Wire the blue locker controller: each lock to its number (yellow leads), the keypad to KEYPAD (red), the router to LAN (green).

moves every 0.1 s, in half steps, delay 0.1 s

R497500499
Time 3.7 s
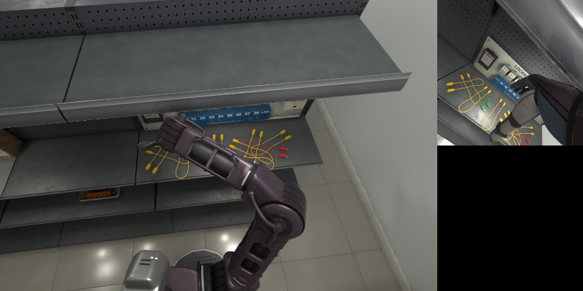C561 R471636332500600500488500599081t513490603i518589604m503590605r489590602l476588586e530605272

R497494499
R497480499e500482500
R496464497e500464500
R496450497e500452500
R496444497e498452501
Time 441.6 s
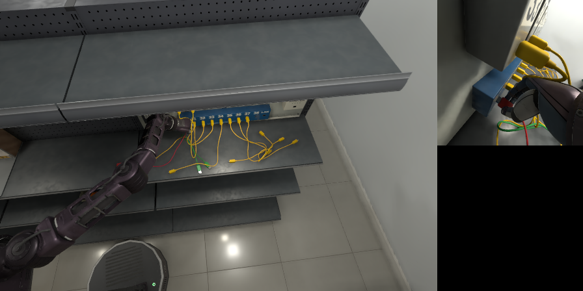C561 R458713398493594532598501517012t512529604i517554605m503553606r490547602l477548591e427662313

Rm500486494r500495498
R488504515t506537479
Re493496508
hold
hold
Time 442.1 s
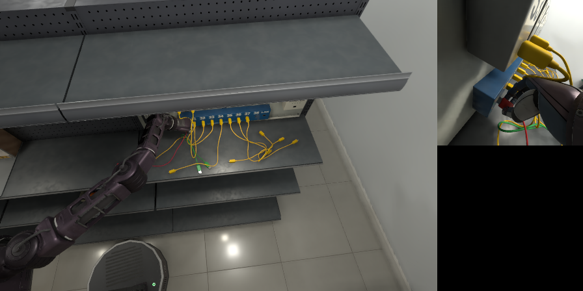C561 R458713399494594532599501517012t510529604i518553605m502553606r489547602l477547591e426662314

hold
hold
R487504514
R486504516
R485506519
hold
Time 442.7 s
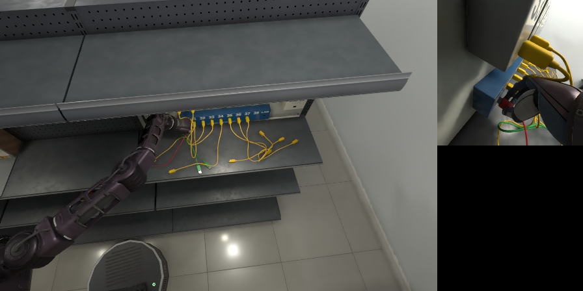C561 R458713399494595532599501517012t510529604i518553605m502553606r489547602l477547591e426661315

R485506519
hold
hold
R486502516
R488500515
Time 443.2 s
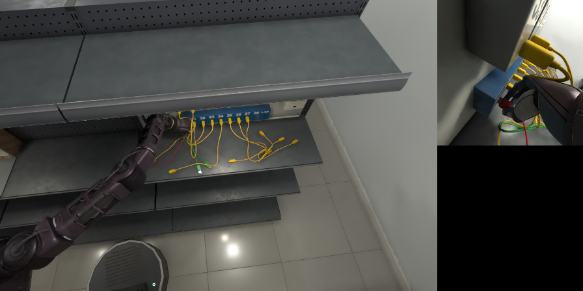C561 R458713399494594532599501517012t509529604i518553605m501553606r489547602l477547591e425662315

R489498514
R490498512i498477491m502485494r501495498l500499500
R492496511
R492496511
Rt508539478i496478490l500499500
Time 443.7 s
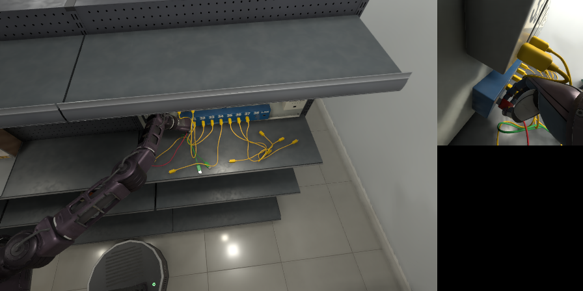C561 R459713399494595532599501517012t509528604i520552606m501553606r489546602l477546591e426661315

R489498510
hold
hold
R488498511t509540476i495478489m503484493
R487498514
R485500515
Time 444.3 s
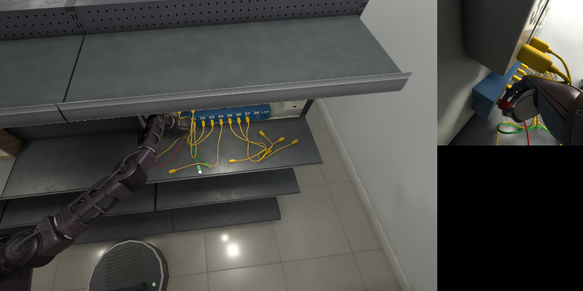C561 R459713399494595532598501517012t509528604i520551606m503553606r489546602l477546591e426661314

R483500515m500484493
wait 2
R483498515
R481498516
R480496517
R478496518
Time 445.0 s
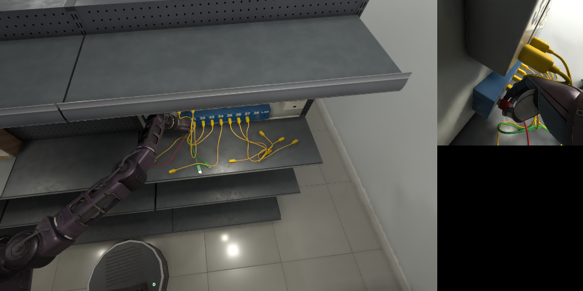C561 R459713399494595532599501517012t509528604i519552606m504553606r489546602l477546591e426661315

hold
hold
R480498522t510542473i497475488m500483492
R479500524t510543473r501495498
hold
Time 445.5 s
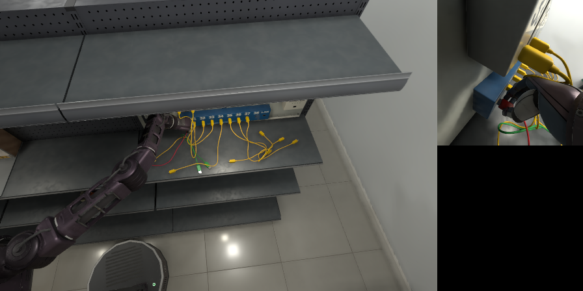C561 R459713399493594532598501517011t508528604i518552606m502553606r489546602l477546591e425661316

R478500523
hold
hold
R479500524498500501500
R478500527497500504500
R478500527498500505500
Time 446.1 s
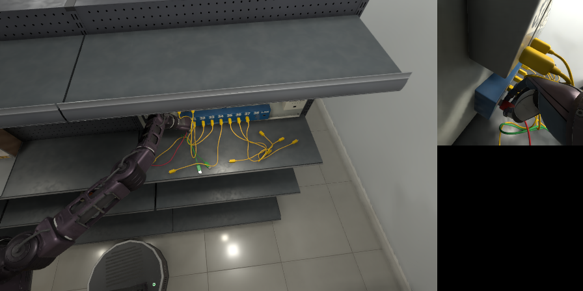C561 R459712400492594533598502517011t507528604i517552606m500552606r489546602l477546591e425662316

R477502525498498505500
hold
hold
hold
hold
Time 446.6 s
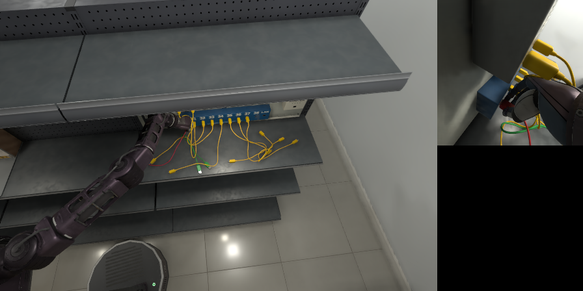C561 R458712401491595531599504517012t508528604i517552606m500552606r489545601l477546591e423662318

R477504525
R476506528502498499500
R475506529503496496500
R475506529502496495500
hold
hold
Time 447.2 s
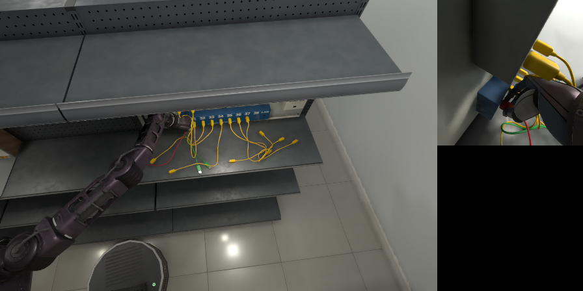C561 R458712401491594531599504516012t508528604i517552606m500552606r489545601l477546591e422662319

R482504518t511541476i500475489m504485494r501497499l500499500
R488502511t510538479i500477490
R493500504t508529487i500484493m504489495r500501500l500503501
R496498497t505510497i501496498m502498498r500506500l499509501
Rt504495500i501504499m501504499r500511501l500511500
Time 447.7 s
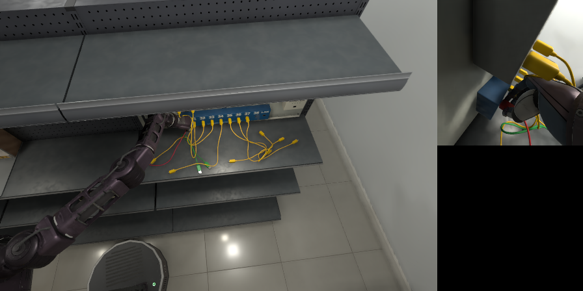C561 R458712400491595531599504517012t509527604i516552606m501552606r490546601l477546592e425661316

R496498500t503493500i501505500m501506500r500511501l500511500
Rt503493500i501505500m501505500
Rm502503500
R496500497506504495500t500499500i500501500m501500500r500502500
R497502495512508494500i500499500r500501500
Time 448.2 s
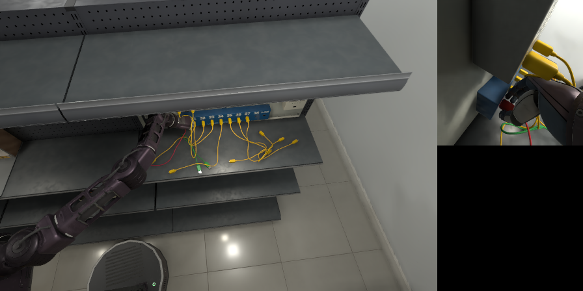C561 R458712401491594532598504517025t513521604i518558605m503558605r490558602l476559592e426661315

R498506492516510492500
R498506492516508492500
R497502495511506494500
hold
hold
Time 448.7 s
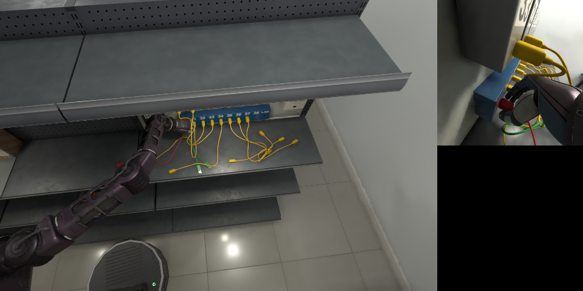C561 R458713400497591542599498510024t513521604i518557605m504557605r490558602l476559592e429662311

hold
hold
R498498496
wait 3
Rt500505500i500495500m500495500r500495500l501494500
hold
Rt500505500i500495500m500494500r500495500l500494500
Rt500499500i500494500m500494500r500495500l500494500
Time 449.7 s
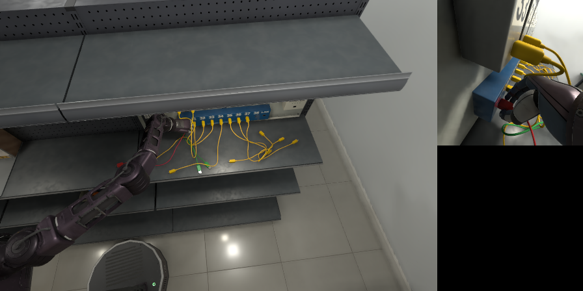C561 R459713400498591542599498510017t513524605i518553605m504553606r490554602l477554592e429662311

R498498496i500494500m500499500r500495500l500494500
Rt500506499i500497499m500498499r500493500
Rt501516496i500493497m500496498
Rt502523492i499490495m500494497r500496500
Rt502523492i499489496m500493497l500499500
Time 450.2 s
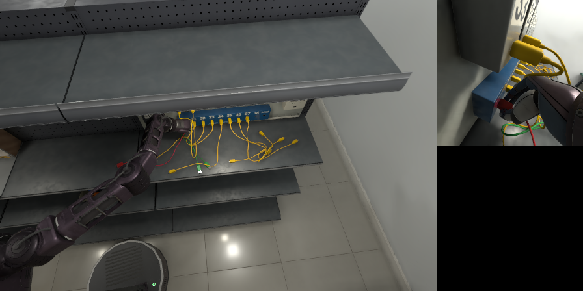C561 R459713399498591542599498510014t513524605i518551606m503551606r490547602l477548592e429662311

hold
hold
Ri500488496
Rm501492497r500499500l500499500
hold
hold
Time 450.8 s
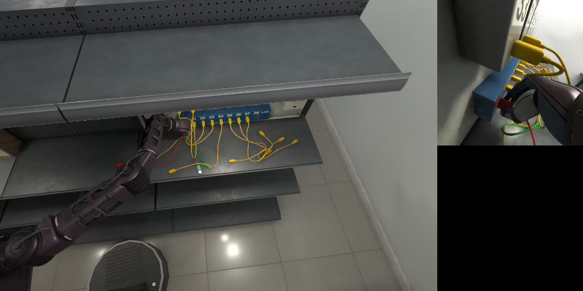C561 R458713400498591542599498510013t512526604i518551606m503552606r490545602l477546592e429662311

R496498502t504532484i498482492m500489495
R494500505t506541475i498476488m500485493
R490500507
R491502509t508541475i501475488r501494497
Rl500499500
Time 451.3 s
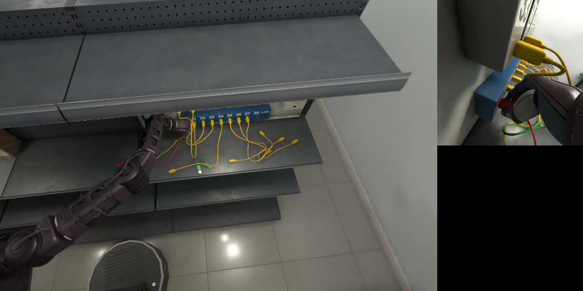C561 R458713400498591542599498510011t511528604i517551605m502552606r490545603l477546592e428662312

Rt508541474i499474488m502484493
hold
hold
R490504512
R489504514
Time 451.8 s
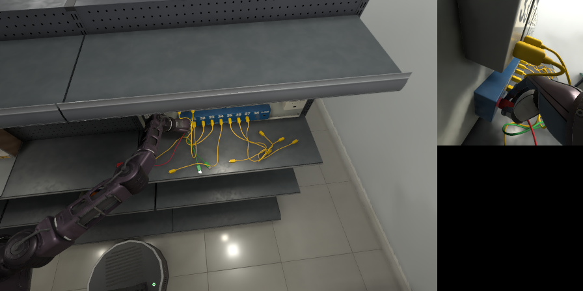C561 R458713400498591542600498510011t511527604i517551606m501552606r490543602l477545592e428662313

hold
hold
R485506519
R482508521
hold
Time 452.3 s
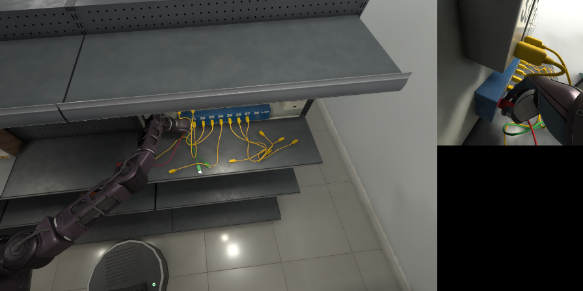C561 R458713400498591542600497509011t511528604i517552606m501552606r490544602l477545592e427662314

R484508522
hold
hold
R485508523
R485510528
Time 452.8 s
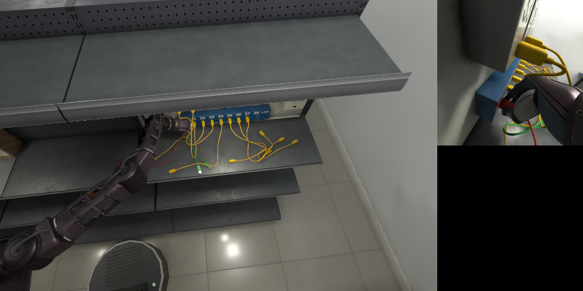C561 R458713400499591542600497509011t511528604i517552606m501552606r490544602l477545592e426662314

hold
R483508527
hold
hold
R489506517e501492502
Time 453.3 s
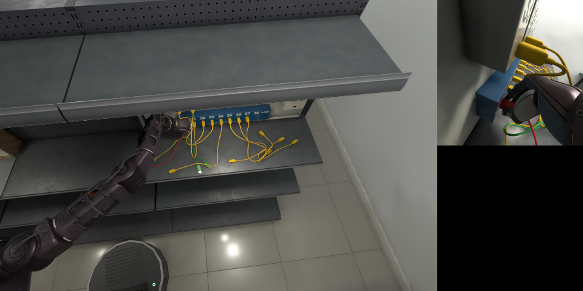C561 R458713401499590543600497509011t510528604i517552606m501552606r490544602l477545592e426663315

R492502506t509541475i499473487l500499500
R496500500t507532484i500481492m503488495r500500499l500503500
R497498495t503510497i500495497m502498498r500508500l499509500
R497498495t502494500i499506499m501506499r499513501l500515500
Rt501492500i498507499m501507499r500510500
